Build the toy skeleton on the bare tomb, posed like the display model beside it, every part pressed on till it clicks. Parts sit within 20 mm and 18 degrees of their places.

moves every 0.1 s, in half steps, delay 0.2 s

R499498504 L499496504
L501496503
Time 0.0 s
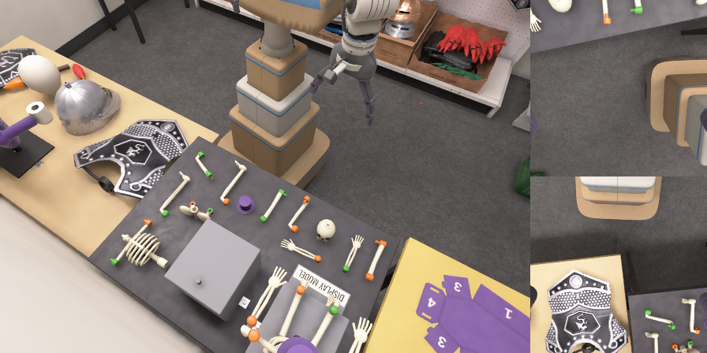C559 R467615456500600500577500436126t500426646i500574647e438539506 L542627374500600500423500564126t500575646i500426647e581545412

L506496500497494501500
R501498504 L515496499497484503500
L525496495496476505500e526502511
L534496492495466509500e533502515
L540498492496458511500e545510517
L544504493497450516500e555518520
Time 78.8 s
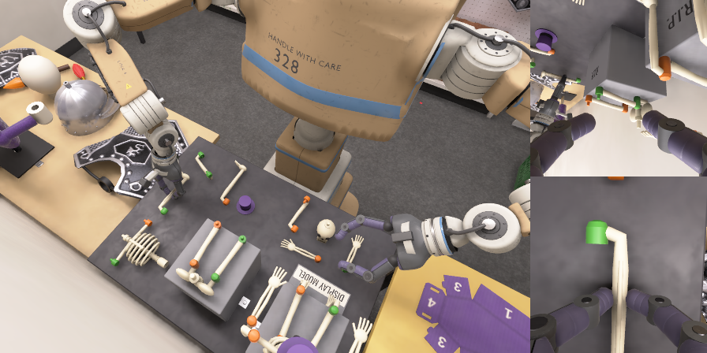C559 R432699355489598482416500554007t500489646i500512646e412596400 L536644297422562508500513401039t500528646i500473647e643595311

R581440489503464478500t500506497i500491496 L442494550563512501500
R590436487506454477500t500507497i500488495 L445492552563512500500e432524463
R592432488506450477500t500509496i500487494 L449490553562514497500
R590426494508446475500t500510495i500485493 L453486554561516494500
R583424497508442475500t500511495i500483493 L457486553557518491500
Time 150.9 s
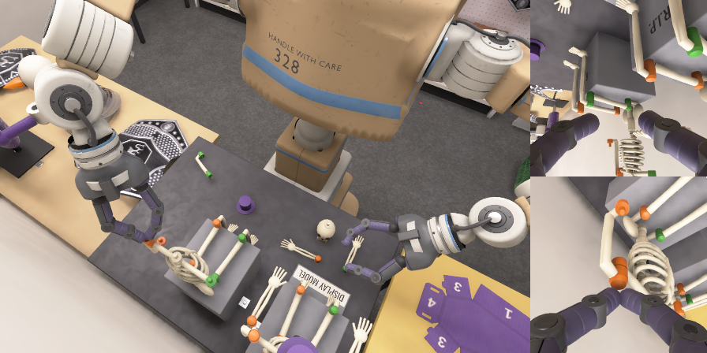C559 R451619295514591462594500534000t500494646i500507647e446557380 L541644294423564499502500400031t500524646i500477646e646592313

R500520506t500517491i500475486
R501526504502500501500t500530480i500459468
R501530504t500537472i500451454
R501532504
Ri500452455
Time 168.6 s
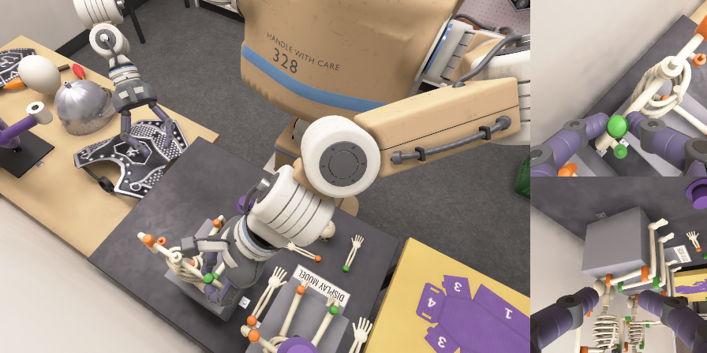C559 R437644356534564431589500545031t500476646i500523646e405590459 L478625278450585486475501597010t500513645i500486646e567554310

hold
Lt500494498i500509497
Lt500501500i500501500
Lt500502500i500498500
Lt500504500i500496500
Lt500508500i500493500
Lt500508500i500493500
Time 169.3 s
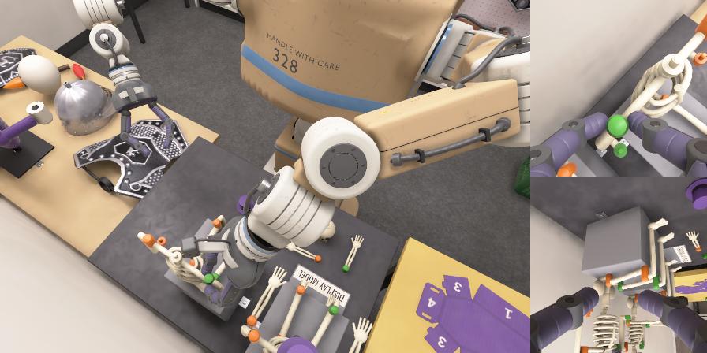C559 R437644356534564431589500545031t500476646i500523646e405590459 L479625278449585486475501597014t500515646i500484646e567555309

Li500495500
Lt500502500i500498500
L508488501
L516472503
L516454501499496496500
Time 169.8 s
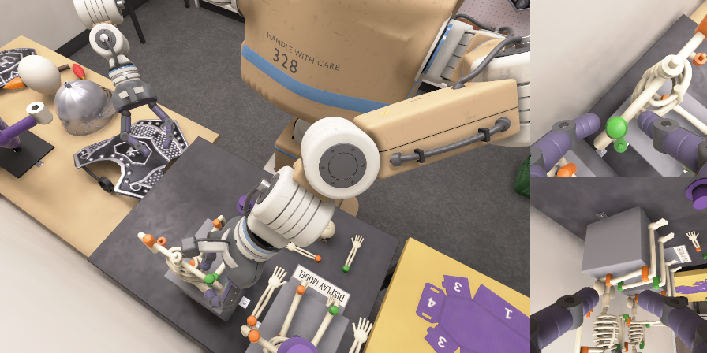C559 R437644356534564431589500545031t500476646i500523646e405590459 L479625278450585486475501597029t500523646i500477646e567555309

L509438492502492488500
L499452496505490485500
L494492506507488485500
L496516507506488487500
hold
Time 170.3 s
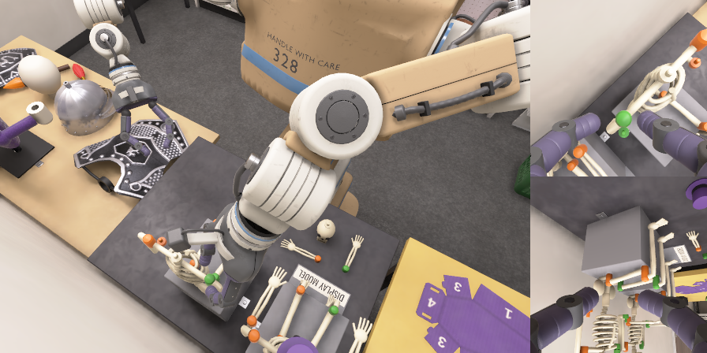C559 R437644356534564431589500545031t500476646i500523646e405590459 L480614278457589486470501595029t500523646i500477646e563550315

L504500501
hold
hold
hold
L504500501t500496500i500504500
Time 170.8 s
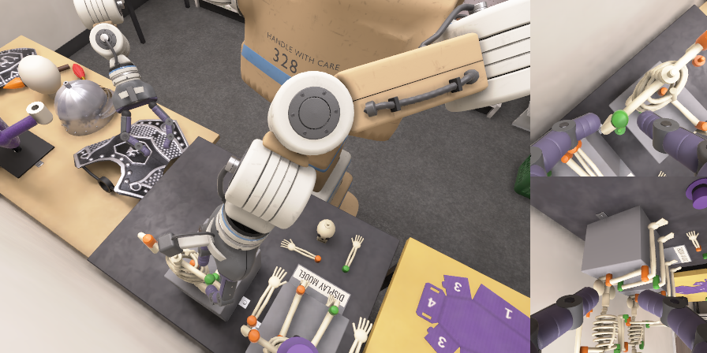C559 R437644356534564431589500545031t500476646i500523646e405590459 L479617278462591486466500594029t500523646i500477646e558551318

L506502502
L506502502t500496500i500505500
L504502501t500496500i500505500
Lt500496500i500504500
L504502501t500496500i500505500
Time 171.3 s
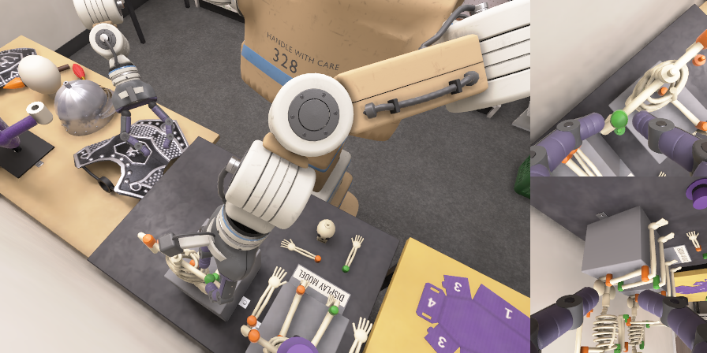C559 R437644356534564431589500545031t500476646i500523646e405590459 L479617278462591486466500594021t500519646i500482646e558552317

Lt500496500i500505500
L506502502t500496500i500505500
Lt500496500i500505500
L503502503t500496500i500505500
L503502503t500496500i500505500
